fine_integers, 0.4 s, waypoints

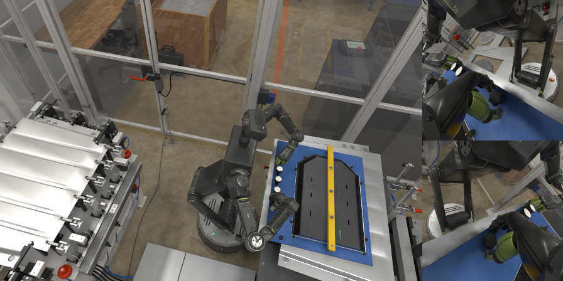R 282 -166 216, 0 0 -100, -51 86 0, 48, tips 15 15 124, 23 79 125, 6 79 125, -10 40 66, -22 39 60. L 286 172 217, 0 0 -100, 50 86 0, 49, tips 15 -15 124, 23 -79 125, 6 -78 125, -10 -40 66, -21 -39 60. Base. Camera 58 -1062 1865, -13 61 -78, 97 25 3
28213,-16580,21577,8331,-30286,67,4831,1505,1533,12430,2346,7856,12512,644,7871,12514,-1028,3993,6604,-2165,3909,5986,28621,17190,21670,-8169,-30329,-1,4868,1515,-1484,12430,2338,-7861,12528,609,-7842,12499,-1002,-4028,6605,-2147,-3908,5965,0,0,0

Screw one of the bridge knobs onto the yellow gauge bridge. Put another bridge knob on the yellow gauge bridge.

28239,-16538,21247,8317,-30312,68,3676,1511,2161,12434,2354,7223,12516,642,7147,12518,-953,3993,6566,-2078,3924,5881,28644,17195,21343,-8159,-30362,-13,3735,1521,-2123,12434,2343,-7175,12530,608,-7213,12500,-1006,-4036,6636,-2171,-3938,5959,5,12,-2
